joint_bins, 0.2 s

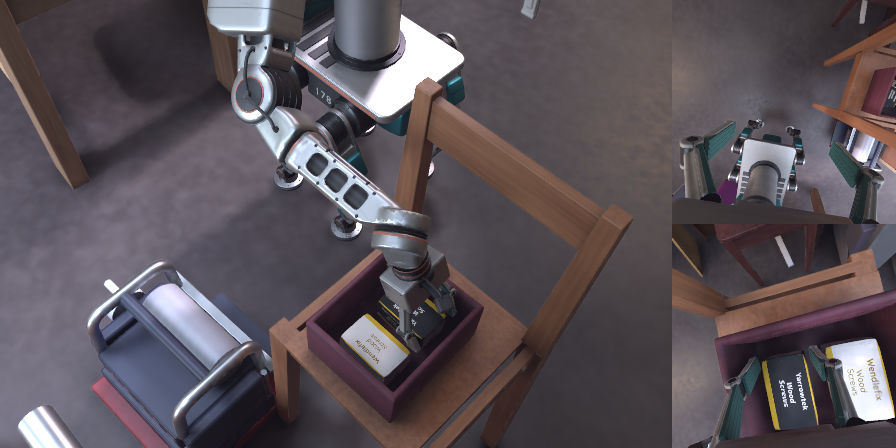R joints 42 37 -22 63 75 -88 26, 678 -493 625, 27 11 -96, 0 -99 -11, 82. L joints 117 8 -95 93 -105 105 -130, 495 -20 976, 0 0 -100, 0 -100 0, 144. Torso joints 217. Camera 965 -998 1765, -41 39 -83, 69 72 0

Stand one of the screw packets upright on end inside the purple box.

127 127 122 134 114 129 136 143 128 128 128 128 128 128 128 255 128
